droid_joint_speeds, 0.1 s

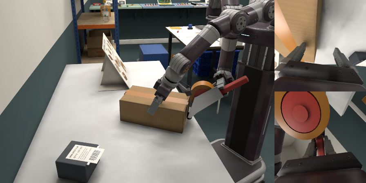R joints -54 70 49 63 15 -92 -56, 407 190 948, 78 63 -1, -35 42 -84, 28. L joints -6 95 -5 38 31 41 -71, 659 55 890, 22 -36 -91, 83 56 -3, 94. Torso joints 855. Base. Camera 1206 797 1397, -47 -77 -43, -85 53 -1

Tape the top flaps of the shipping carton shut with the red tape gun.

[0.00, 0.00, 0.00, 0.00, 0.00, 0.00, 0.00, 1.00, 0.00, 0.00, 0.00, 0.00, 0.00, 0.00, 0.00, 0.00, 0.000, 0.000, 0.000, 0.00]
